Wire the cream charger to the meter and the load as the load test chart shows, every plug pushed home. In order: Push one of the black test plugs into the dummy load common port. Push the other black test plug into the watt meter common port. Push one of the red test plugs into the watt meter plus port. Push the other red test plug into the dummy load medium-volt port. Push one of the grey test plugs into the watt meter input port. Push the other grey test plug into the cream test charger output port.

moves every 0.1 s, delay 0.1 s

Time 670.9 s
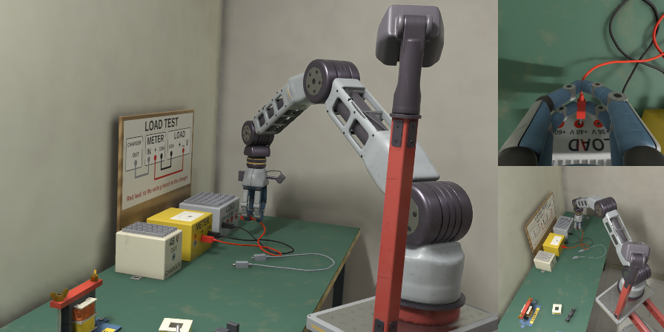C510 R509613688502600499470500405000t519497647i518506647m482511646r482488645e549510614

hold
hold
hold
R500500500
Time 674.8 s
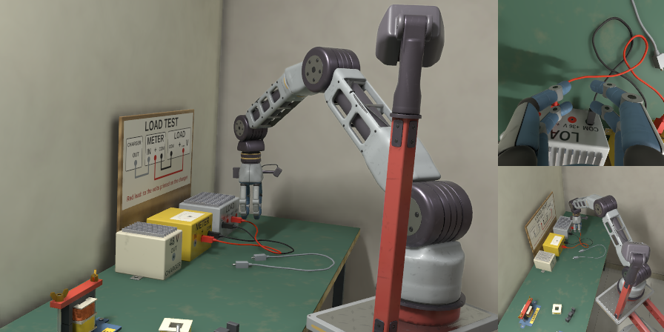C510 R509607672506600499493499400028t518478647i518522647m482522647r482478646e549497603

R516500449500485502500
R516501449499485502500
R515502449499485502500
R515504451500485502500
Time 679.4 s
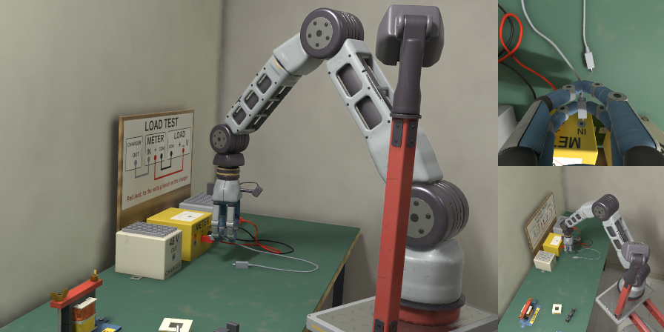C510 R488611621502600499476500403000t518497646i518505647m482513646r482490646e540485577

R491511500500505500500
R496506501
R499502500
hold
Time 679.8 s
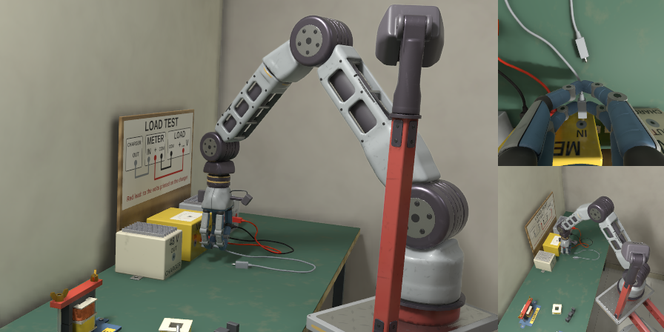C510 R485615621502600499469500405000t518497646i518505647m482513646r482490646e537487578

hold
hold
R498500501499501498500
R495500502499502496500
R493500503498502494500
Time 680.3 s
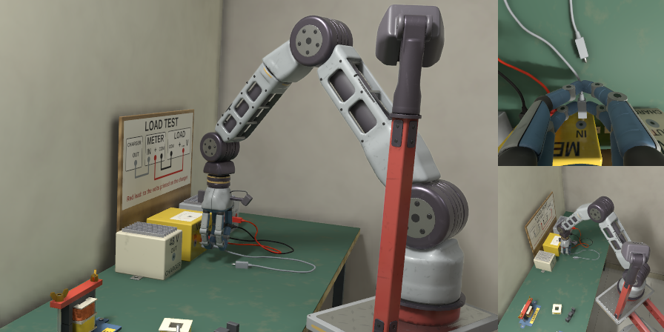C510 R485615621503600499469500405000t518497646i518505647m482513646r482490646e536488579

R493499503498502494500
R493500503
R493500502
R492500502
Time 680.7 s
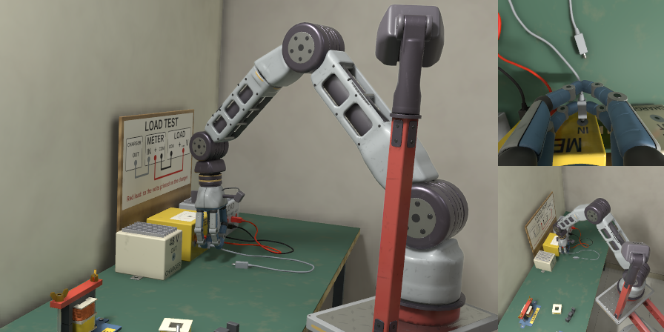C510 R482615622510599496467500406000t518497646i518505647m482513646r482490646e533491580

R490499503
R488500503
R488500503
R491500502
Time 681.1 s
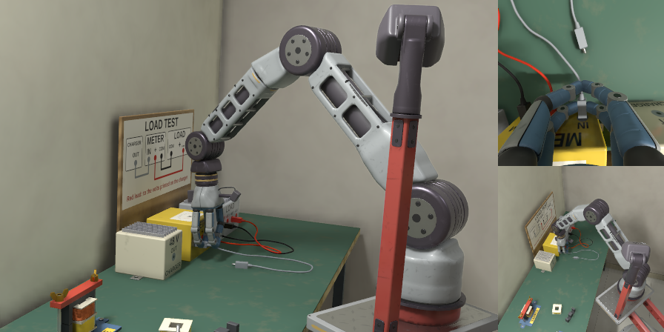C510 R480615623510599496466500406000t518497646i518505647m482513645r482490646e531493581

R492500502
hold
hold
R498500500
R502500499
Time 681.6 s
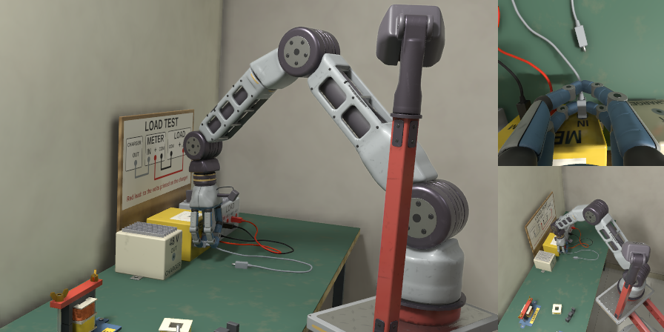C510 R480614623510599496466500406000t518497646i518505647m482513645r482490646e532493581

R502500499
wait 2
Rt500527481i500458467m500461474r500540472
R499501499t500510492i500478485m500478488r500522487
Rt500489499i500506497m500500499r500498498
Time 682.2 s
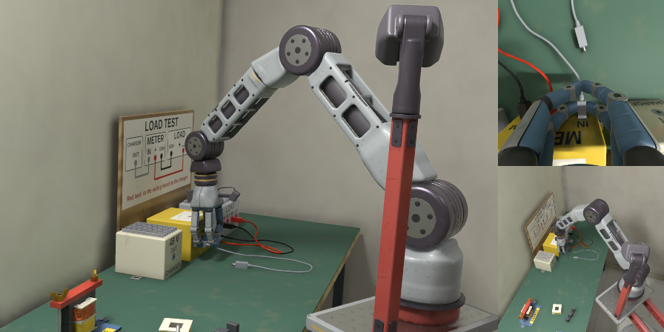C510 R480614623509600497466500406000t518496646i518505647m482513646r482490646e532492581

R499500500t500482500i500517499m500509501r500489500
R500499500i500520501m500511502r500488501
R500496500t500490502i500515502m500511502r500489501
R502491499i500506501m500505501r500495501
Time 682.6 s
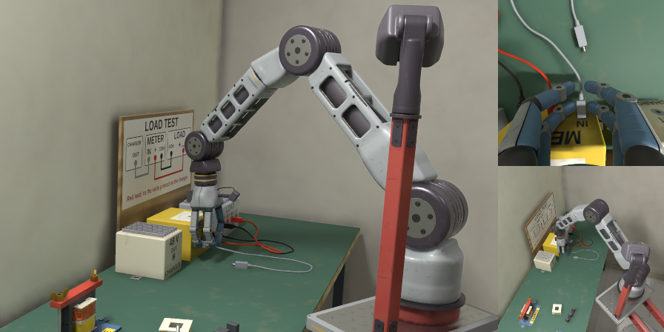C510 R480614622509600496467500406024t518480646i518520646m482520647r482480646e532492580

R505486499m500501499r500499500
R515482496500497501500m500499499r500502500
R526483493500494502500i500499500
R539489489501490503500m500499500r500501500
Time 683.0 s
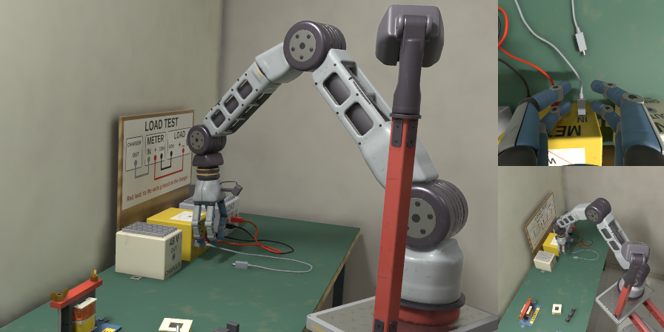C510 R484609621508600497469500405028t518478647i518523647m482523646r482477647e538486577

R547497487501487504500
R546505486501486505500
R538511489501487505500
R527513492501490503500
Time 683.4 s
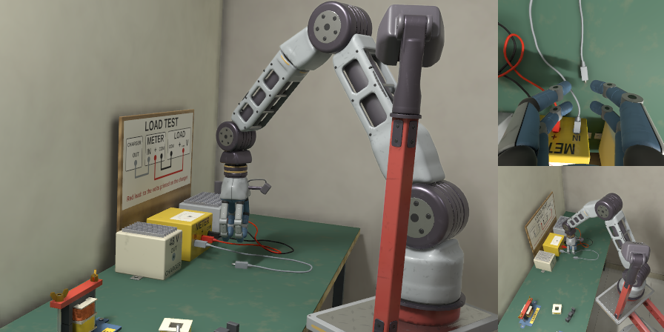C510 R500608616503600499486499401028t518478647i518522647m482522646r482478647e549478572

R518511495500493502500
R509507497500496501500
hold
hold
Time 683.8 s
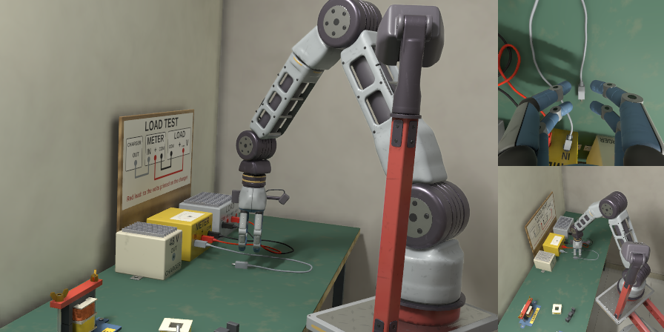C510 R507612614500600500495500400028t518478647i518522647m482522646r482478647e551477572

hold
R501509500500501500500t500503500i500497500m500497500r500503500
R502519499500502500500t500506498i500492498m500493498r500508498
R502526499t500502500i500499500m500499500r500501500
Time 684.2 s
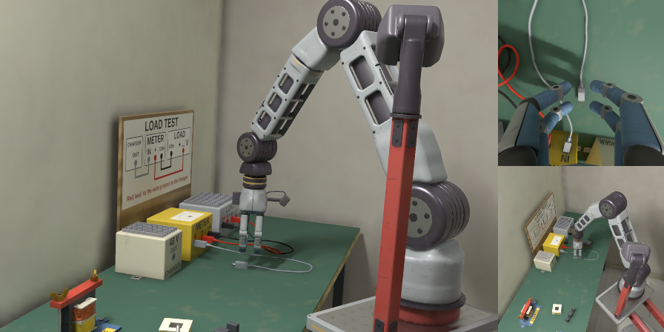C510 R507615614500600500493500400023t518481647i518520646m482520646r482480646e550478574

R501524499500501500500t500503499i500497499m500498499r500503499
R501519500t500499501i500502501m500501501r500498501
R500513500
R500507500m500501501
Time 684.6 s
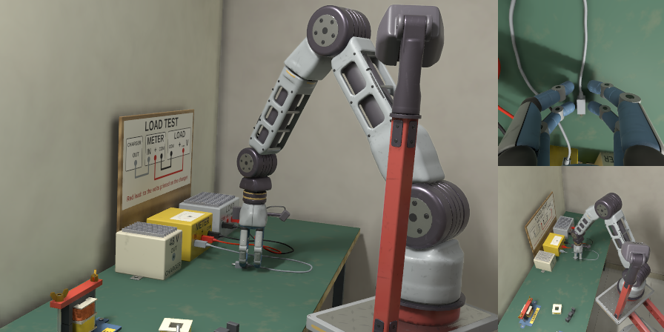C510 R508623613500600500493500400021t518482647i518519646m482519646r482481646e546482578

Rt500499500
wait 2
R500500500t500504500i500497500m500497500r500503500
R500501500t500505500i500495500m500495500r500505500
Rt500505500
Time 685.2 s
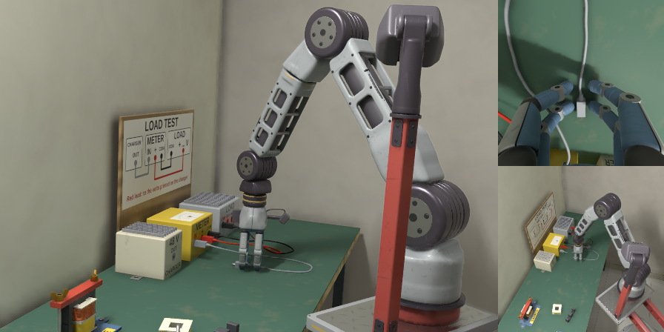C510 R507624613500600500493500400019t518483647i518518647m482518646r482482647e545482578

Rt500505500i500495500m500495500r500505500
Rt500505500i500495500m500495500r500505500
Rt500505500i500495500m500495500r500505500
Rt500505500i500495500m500500499r500500499
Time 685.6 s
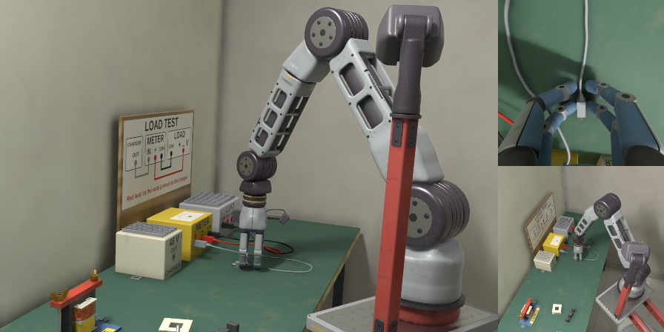C510 R507624613500600500493500400007t518489647i518512647m482514647r482486647e545482578

Rt500505500i500495500m500500499r500500499
Rt500505500i500495500
R500500500t500505500i500495500
R499495499t500506499i500494499
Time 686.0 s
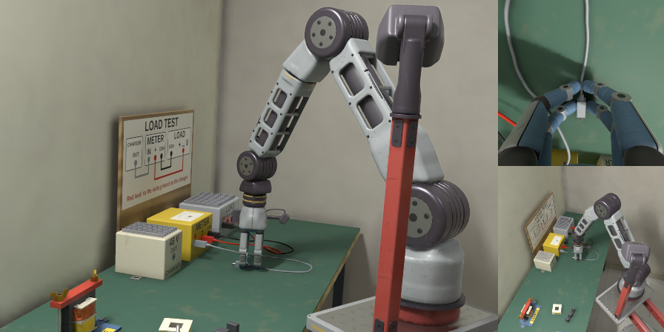C510 R507624613500600500493500400000t518493647i518509647m482514647r482486646e545482578

R498487498t500507499i500493499
R495477496500502500500t500503498i500496498
R490470492500503500500t500516491i500478488m500481492r500518492
R480468483500505500500t500528482i500461474m500465480r500535480
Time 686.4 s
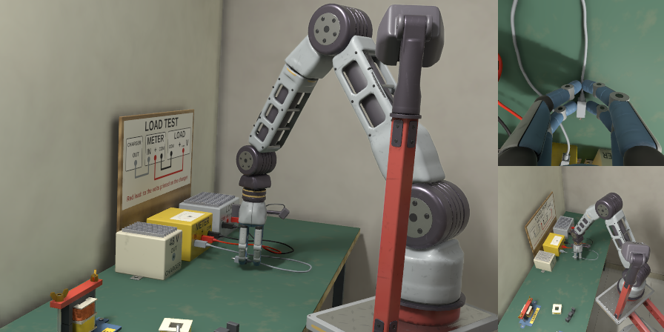C510 R506618612500600500491500400000t518494648i518509648m482514646r482486646e548478573

R472471474500507499500t500536474i500452461m500455468r500544468
R465480468499508499500t500534476i500454462r500543469
R462489465499508500500i500456463
R460500464499508500500m500457469
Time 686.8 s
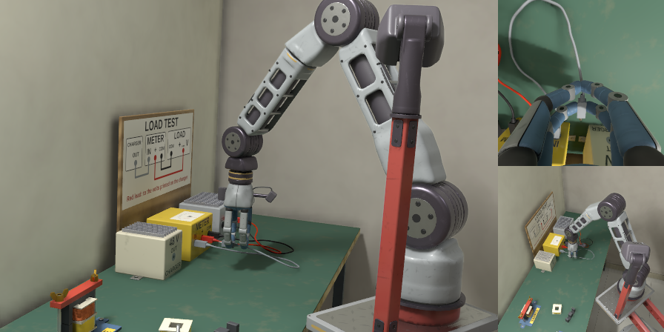C510 R494607602501600500482500402000t518496647i518505646m482512646r482489645e546476565

R460505466500508499500
R464511473500507499500
R472515481499505500500
R482516491499504501500
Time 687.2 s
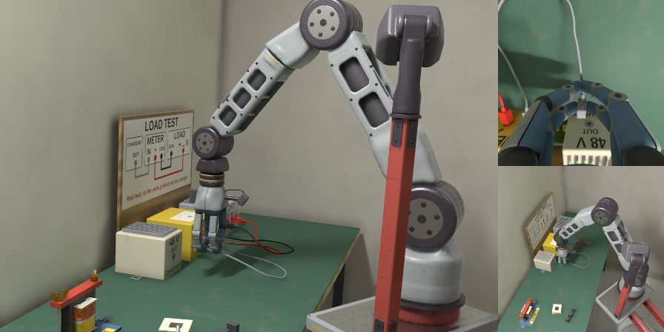C510 R479610590502600500472501404000t518496647i518505646m482512646r482489645e536481562

R489513498
R495508500500501500500
hold
hold
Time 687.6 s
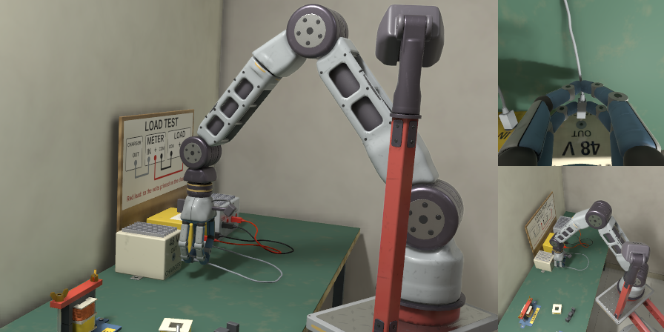C510 R475615589502600499469500405000t518496647i518505646m482512646r482489645e533483562

hold
R496500503499496498500
R493499505499493496500
R491500506
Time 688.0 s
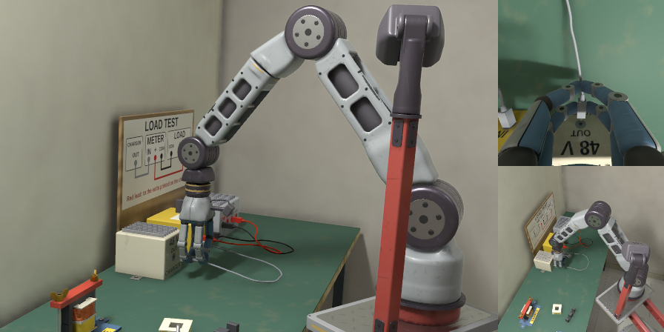C510 R474615590504600498474500404000t518496647i518505646m482512646r482489645e531485563

R491499503500498499500
R491500503
R491500502
R489500503
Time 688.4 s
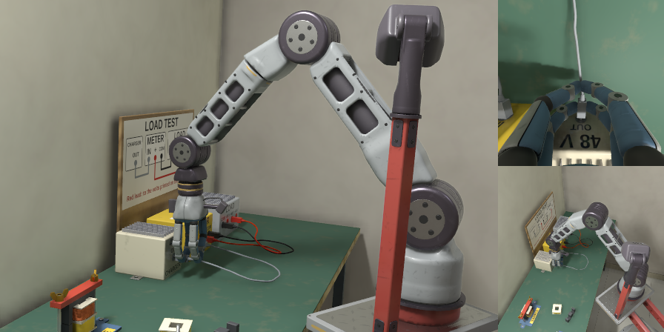C510 R471615591506600498475500403000t518496647i518505646m482512646r482489645e529487564

R488499503
hold
R493499502
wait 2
R498499501
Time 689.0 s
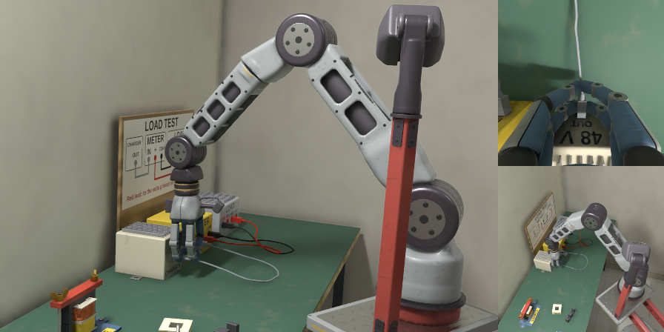C510 R470615592506600498476500403000t518496647i518505646m482512646r482489645e528488564

R502499499
R502499499
hold
hold
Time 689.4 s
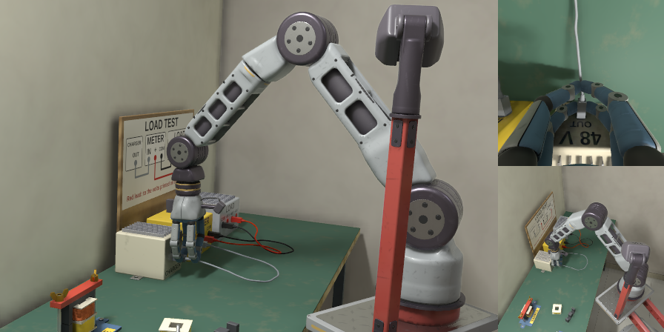C510 R470615592505600499475500403000t518496647i518505646m482512646r482489645e529487564

Rt500529479i500461469m500461473r500537474
R500499500t500509492i500483488m500481489r500518490
R499499500t500484499i500514499m500508499r500491500
Rt500475500i500526500m500518501r500481501
R500498500t501472501i500530501m500521501r500478501
R501496500t500484501i500522502m500516502r500483502
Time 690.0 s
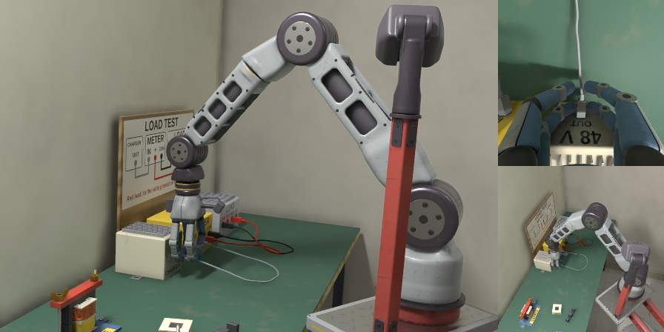C510 R470614592505600499475500403034t518474646i518524646m482525646r482475646e529487564

R502490500t500496500i500508500m500506500r500494500
R503483499i500500501
R509474497m500499500r500502500
R516467495500501501500m500499500
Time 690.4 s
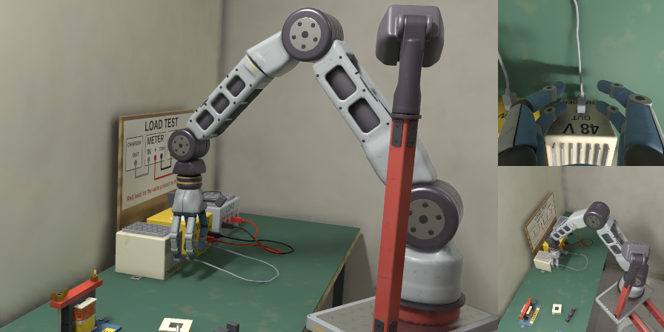C510 R471608591505600499475500403046t518469646i518531647m482531646r482469646e533483562

R526461493500502502500i500499500
R534460490501503502500
R537464489501504502500
R534471490501504502500
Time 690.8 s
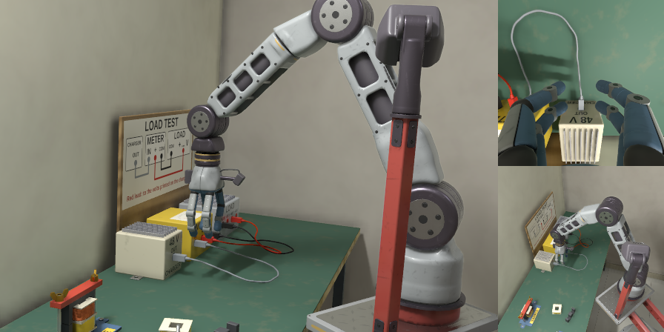C510 R483593587502600500472500404045t518469646i518531647m482531646r482470647e550472555

R526479493500503502500
R518485495
R509493497
R503498499500500500500
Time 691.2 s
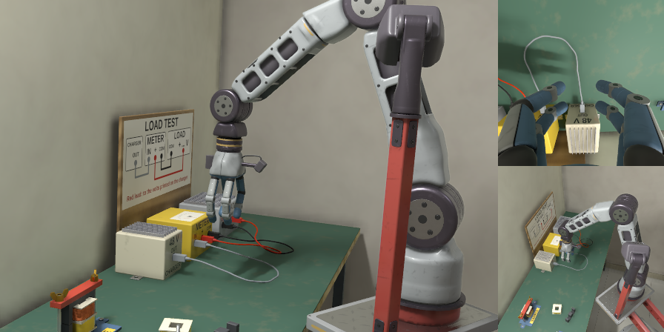C510 R491586585500600500469500405045t518469646i518531647m482531646r482470647e560468551

hold
hold
R500500500
hold
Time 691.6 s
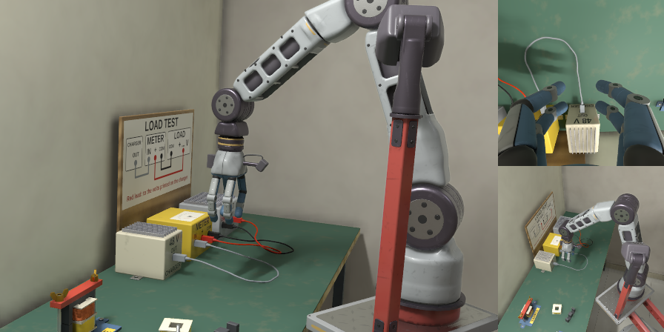C510 R491586585500600500469500405045t518469646i518531647m482531646r482470647e560468551

hold
hold
hold
hold
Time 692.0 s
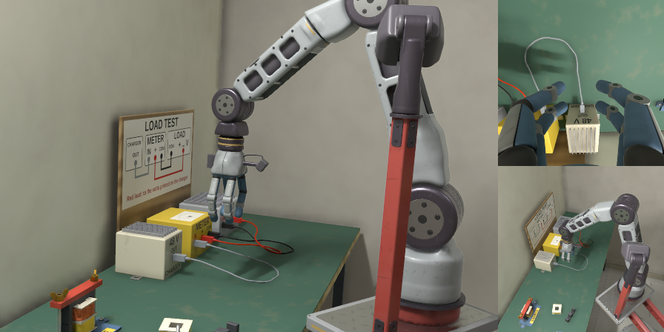C510 R491586585500600500469500405045t518469646i518531647m482531646r482470647e560468551

done
